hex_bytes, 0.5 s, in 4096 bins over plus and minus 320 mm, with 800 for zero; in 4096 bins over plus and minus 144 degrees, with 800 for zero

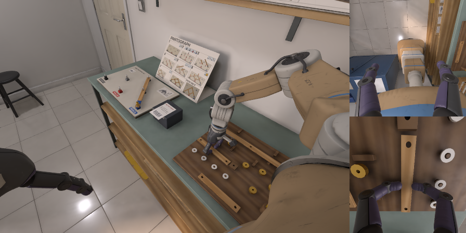R 170 631 466, 0 100 1, -77 0 -64, 18, tips 0 -19 130, 0 15 130. L -210 291 87, 0 100 -1, 76 0 65, 126, tips 0 75 146, 0 -74 147. Base. Head -40 42. Camera 642, 0 67 74, 100 0 0

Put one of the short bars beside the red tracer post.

80780070E800800800F9E800800800800800800800800800800800800000800800800800800800800800800800800
